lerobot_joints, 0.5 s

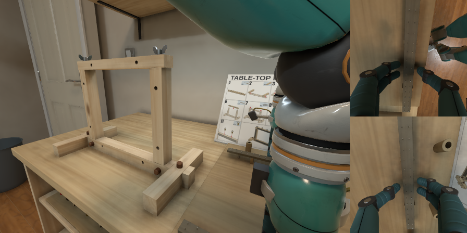R joints 100 51 -111 65 114 -61 57, 585 -281 37, 0 0 -100, 86 -51 0, 34, tips 0 -26 145, 12 25 146, -12 25 146. L joints 119 9 -108 93 105 -54 69, 325 -121 39, -1 0 -100, -85 52 1, 34, tips 0 26 145, 12 -25 146, -12 -25 146. Torso joints 468. Base. Head 0 15. Camera 201 0 266, 96 0 -27, 0 -100 0
{"right_j1.pos": 99.9, "right_j2.pos": 51.1, "right_j3.pos": -111.2, "right_j4.pos": 64.9, "right_j5.pos": 114.5, "right_j6.pos": -61.2, "right_j7.pos": 57.4, "right_grip.pos": 27, "right_thumb_x.pos": 0.0, "right_thumb_y.pos": -26.0, "right_thumb_z.pos": 145.3, "right_index_x.pos": 11.5, "right_index_y.pos": 25.2, "right_index_z.pos": 146.1, "right_middle_x.pos": -11.5, "right_middle_y.pos": 24.8, "right_middle_z.pos": 146.4, "left_j1.pos": 118.9, "left_j2.pos": 9.4, "left_j3.pos": -107.6, "left_j4.pos": 93.0, "left_j5.pos": 104.6, "left_j6.pos": -53.6, "left_j7.pos": 68.5, "left_grip.pos": 27, "left_thumb_x.pos": 0.0, "left_thumb_y.pos": 26.1, "left_thumb_z.pos": 145.4, "left_index_x.pos": 11.5, "left_index_y.pos": -24.8, "left_index_z.pos": 146.5, "left_middle_x.pos": -11.5, "left_middle_y.pos": -25.0, "left_middle_z.pos": 146.2, "t1.pos": 468.1, "forward.pos": 0.0, "left.pos": 0.0, "turn_left.pos": 0.0, "pan.pos": 0.0, "tilt.pos": 15.4}

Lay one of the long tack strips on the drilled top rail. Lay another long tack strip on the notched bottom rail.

{"right_j1.pos": 100.0, "right_j2.pos": 51.2, "right_j3.pos": -111.2, "right_j4.pos": 64.9, "right_j5.pos": 114.5, "right_j6.pos": -61.2, "right_j7.pos": 57.4, "right_grip.pos": 18, "right_thumb_x.pos": 0.0, "right_thumb_y.pos": -18.8, "right_thumb_z.pos": 145.3, "right_index_x.pos": 11.5, "right_index_y.pos": 20.0, "right_index_z.pos": 146.1, "right_middle_x.pos": -11.5, "right_middle_y.pos": 18.2, "right_middle_z.pos": 146.4, "left_j1.pos": 119.0, "left_j2.pos": 9.5, "left_j3.pos": -107.5, "left_j4.pos": 93.0, "left_j5.pos": 104.6, "left_j6.pos": -53.5, "left_j7.pos": 68.5, "left_grip.pos": 17, "left_thumb_x.pos": 0.0, "left_thumb_y.pos": 18.9, "left_thumb_z.pos": 145.4, "left_index_x.pos": 11.5, "left_index_y.pos": -17.9, "left_index_z.pos": 146.5, "left_middle_x.pos": -11.5, "left_middle_y.pos": -19.5, "left_middle_z.pos": 146.2, "t1.pos": 468.1, "forward.pos": 0.0, "left.pos": 0.0, "turn_left.pos": 0.0, "pan.pos": -0.1, "tilt.pos": 15.4}
